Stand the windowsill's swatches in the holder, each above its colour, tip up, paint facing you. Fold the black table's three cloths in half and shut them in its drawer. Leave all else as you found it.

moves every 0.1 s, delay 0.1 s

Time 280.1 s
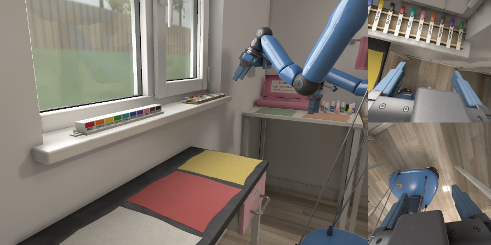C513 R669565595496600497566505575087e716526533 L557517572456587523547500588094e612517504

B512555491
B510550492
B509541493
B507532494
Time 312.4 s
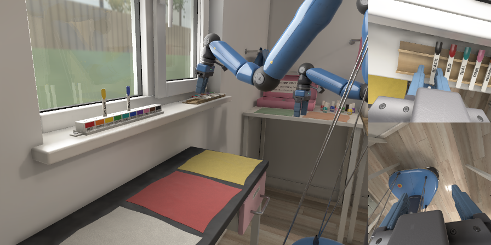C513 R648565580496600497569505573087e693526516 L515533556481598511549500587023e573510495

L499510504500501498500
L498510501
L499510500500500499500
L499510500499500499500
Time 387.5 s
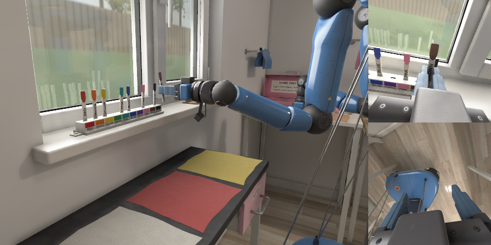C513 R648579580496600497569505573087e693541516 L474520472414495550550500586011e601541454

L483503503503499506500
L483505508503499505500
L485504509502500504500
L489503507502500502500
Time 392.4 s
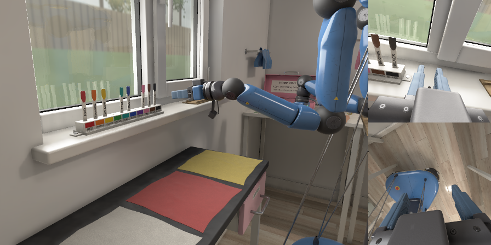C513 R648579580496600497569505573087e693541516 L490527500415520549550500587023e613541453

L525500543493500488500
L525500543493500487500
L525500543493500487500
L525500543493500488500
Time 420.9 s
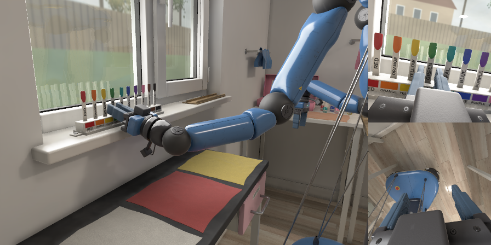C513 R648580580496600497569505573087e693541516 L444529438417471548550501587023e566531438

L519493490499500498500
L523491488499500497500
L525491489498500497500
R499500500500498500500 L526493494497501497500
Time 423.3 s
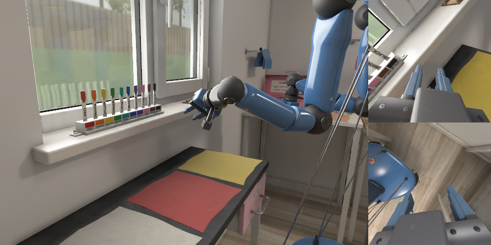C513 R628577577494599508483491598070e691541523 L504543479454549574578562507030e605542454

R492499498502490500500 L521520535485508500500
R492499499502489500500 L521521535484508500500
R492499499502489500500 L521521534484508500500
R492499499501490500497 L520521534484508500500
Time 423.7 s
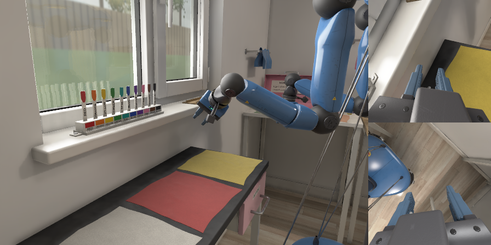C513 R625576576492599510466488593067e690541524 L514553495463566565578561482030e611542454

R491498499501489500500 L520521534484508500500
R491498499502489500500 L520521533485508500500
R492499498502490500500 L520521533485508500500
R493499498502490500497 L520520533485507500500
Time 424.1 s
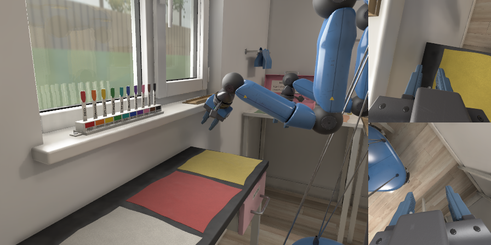C513 R621576575491599511452486586064e689542525 L523562510470581551574553459030e610542453

R492499499502489500500 L520519532485507500500
R492499499501490500500 L519518531485507500500
R494499499501492500500 L516516527487507500500
R495499499501493500500 L513512522490506500500
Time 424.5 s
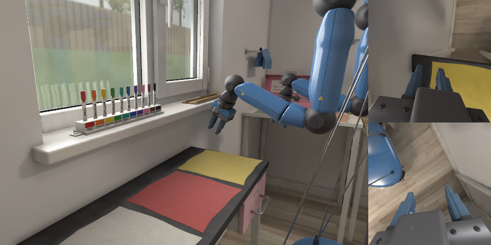C513 R618576575489599512439484577061e688542526 L531571524474590534568542440030e604542456

R496499499501495500500 L509508515493504500500
R498499499501497500500 L506506509496502500500
R499499500500498500500 L504503506498501500500
R499500500500498500500 L503502504498501500500
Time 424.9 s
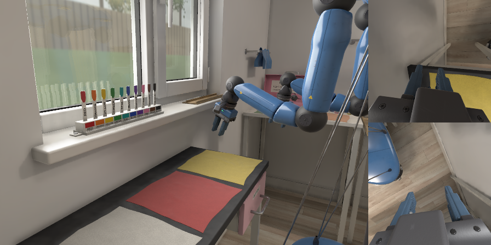C513 R616575574489599513433483573061e687542527 L534575530476593526565536433030e602541459

hold
hold
L500500500
hold
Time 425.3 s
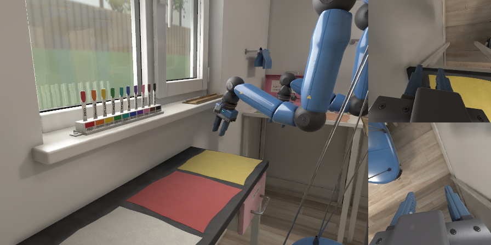C513 R616575574488599513432483572061e687542527 L535575531476594525564535432030e601541460

hold
B493501505
B481502513
R501498498 B468503522
B457504529
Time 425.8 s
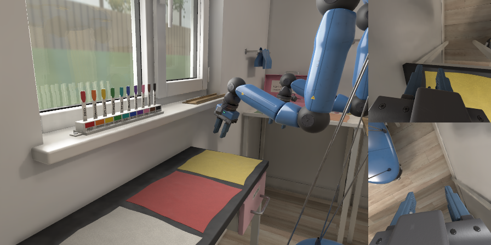C513 R616576568488599512430484569061e690542522 L537576522475594524567534434030e607541452

B448505536
B442505540
B439505542
B439504542
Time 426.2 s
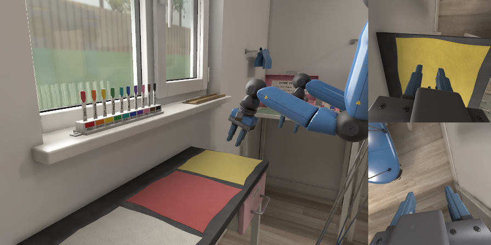C513 R622575541487599511422483560061e700542506 L549575486472594521574535443030e626541426

B442504540
B448504537
B456504531
B466503524
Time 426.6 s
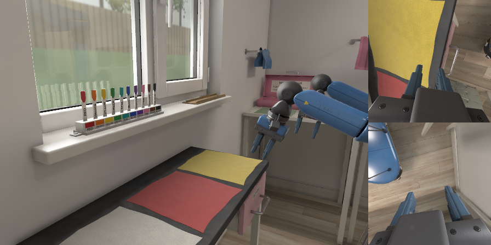C513 R631575518485598509416482551061e712542492 L565575455470594518580535452030e647541404

B479502515
B491501507
hold
hold
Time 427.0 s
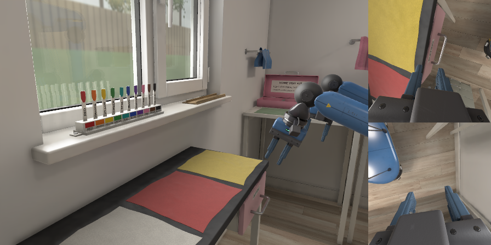C513 R633575513485598509414483549061e715542489 L569575448469594517582535454030e653541399

hold
hold
hold
hold
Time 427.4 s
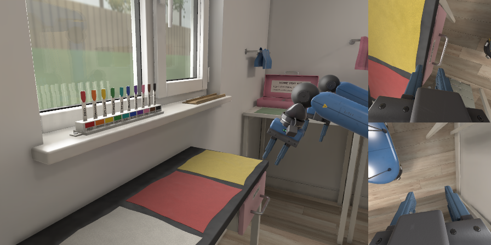C513 R633575513485599509414483549061e715542489 L568575448470594517582535454030e653541400

hold
hold
hold
L501506499
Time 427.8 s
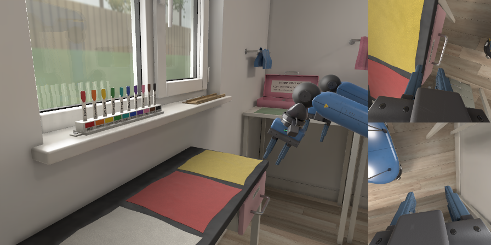C513 R633575513485599509414483549061e715542489 L568575448470594517582535454030e653541400

L502513499
L502522499
L502529499
L503537498
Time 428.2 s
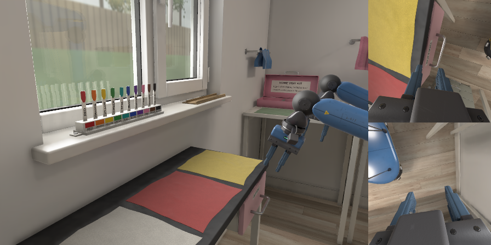C513 R633575513485599509414483549061e715542489 L569584448470594517582535454030e655542398

L503541497
L503539498500501500500
L502535499
L500528500
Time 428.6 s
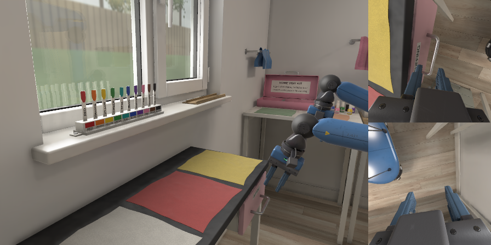C513 R633575513485599509414483549061e715542489 L570602447470594517581535453030e657542397

L498521500
L497517501
L497515502
L497514502
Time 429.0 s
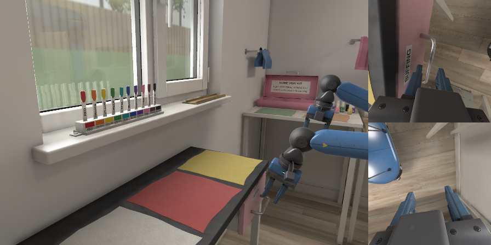C513 R633575513485599509414483549061e715542489 L569610448470594517581535453030e655541398

L496514503
L496514503
L496514502
L496513502
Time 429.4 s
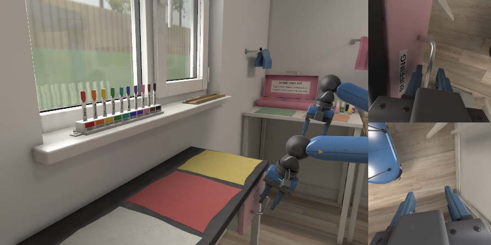C513 R633575513485599509414483549061e715542489 L567617449470594517581535453030e652541400

L496510502
L498505501
L500501500
hold
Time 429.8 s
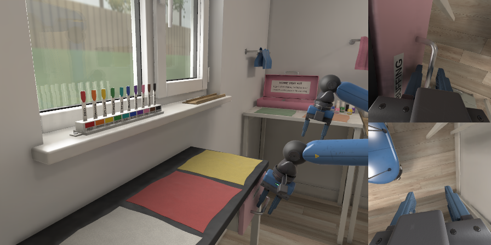C513 R633575513485599509414483549061e715542489 L566620449470594517581535453030e650541401

hold
L500500500500500499470
hold
L500499500500500500500
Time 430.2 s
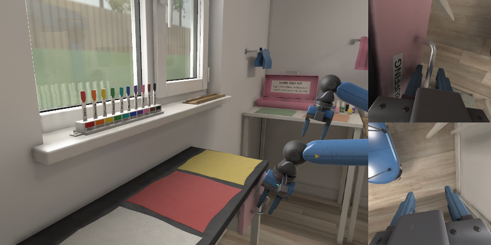C513 R633575513485599509414483549061e715542489 L566620449471594517582534453030e650541401

L500499500
hold
hold
hold
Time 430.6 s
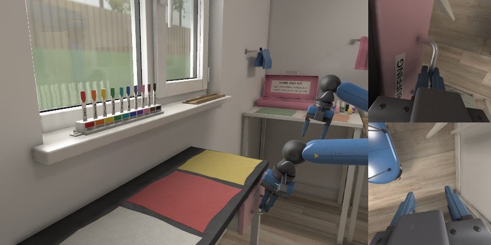C513 R633575513485599509414483549061e715542489 L566620449470594517582534454010e650541401

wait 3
L503501499
L506501497
L510501495
L513501493
L514501492
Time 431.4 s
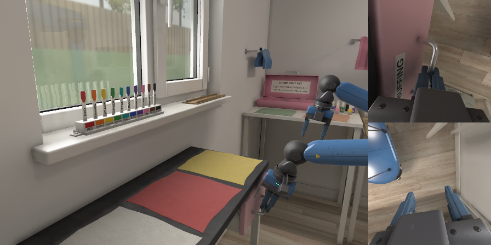C513 R632575513485599509414483549061e715542489 L567620449470594517581535454010e652541400

L514501492
L516501491
L518501490
L521501489
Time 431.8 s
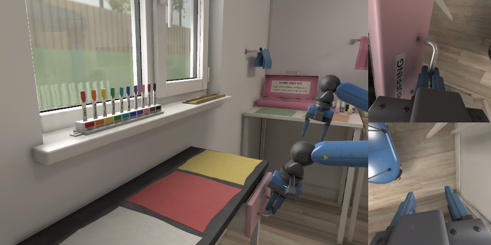C513 R632575513485599509414483549061e715542489 L572620446470594517581535454010e657542397

L523501487
L524501486
L524501486
L524501487
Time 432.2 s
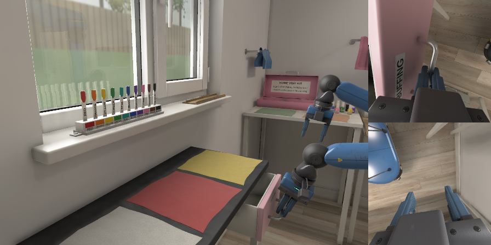C513 R633575513485599509414483549061e715542489 L580620441469594518581535454010e665541393

L524501487
L525501486
L525501486
L525501486
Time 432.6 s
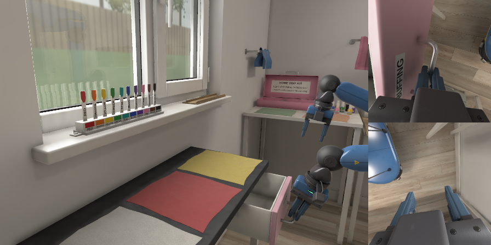C513 R632575513485599509414483549061e715542489 L588620436469593518581536454010e673540388

L525501487
L524501487
L523501488
L521501489
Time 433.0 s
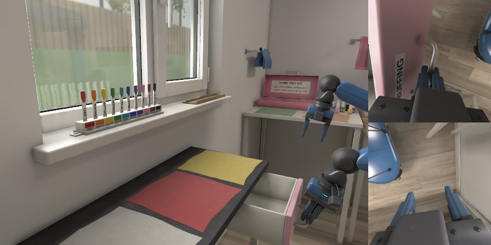C513 R632575513485599509414483549061e715542489 L596620432469593518581536454010e680538384

L519501490
L517501491
L514501493
L511501495
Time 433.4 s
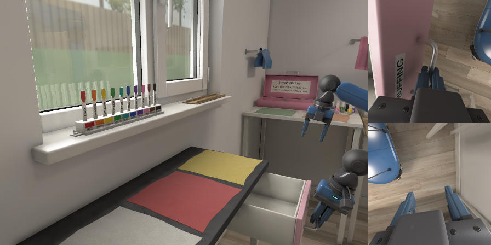C513 R632575513485599509414483549061e715542489 L601620429469593518581536454010e685537381

hold
L507501497
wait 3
L507501497
L509501496
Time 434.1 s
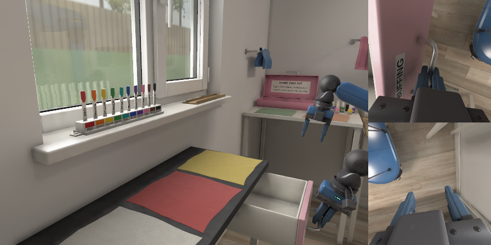C513 R632575513485599509414483549061e715542489 L602620429469594518581535454010e685537381

L511501495
L512501495
L512501495
L511501495
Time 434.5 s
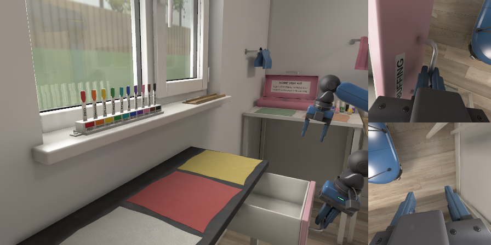C513 R632575513485599509414483549061e715542489 L604620427469593518581536454010e687536380

L511501495
L511501495
L512501495
L512501495
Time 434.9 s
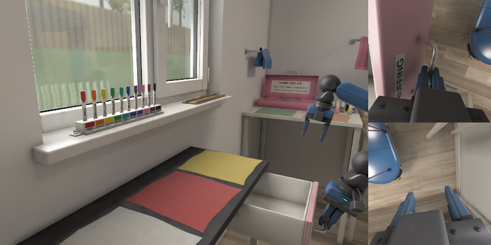C513 R632575513485599509414483549061e715542489 L606620426469593518581535454010e689535379

L512501495
L511501495
L511501495
L511501495
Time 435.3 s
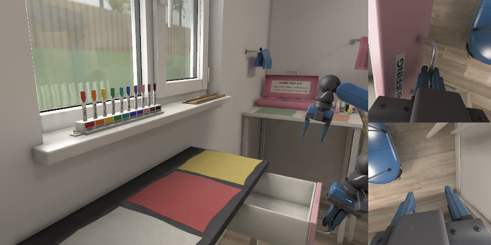C513 R632575513485599509414483549061e715542489 L608620425469593518581536454010e691534378

L512501495
L512501495
L511501495
L511501495
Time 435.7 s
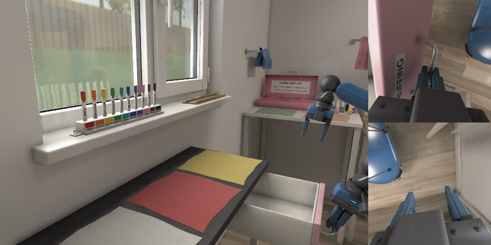C513 R632575513485599509414483549061e715542489 L610620424469593518581536454010e692533377

L512501495
L512501495
L511501495
L511501495
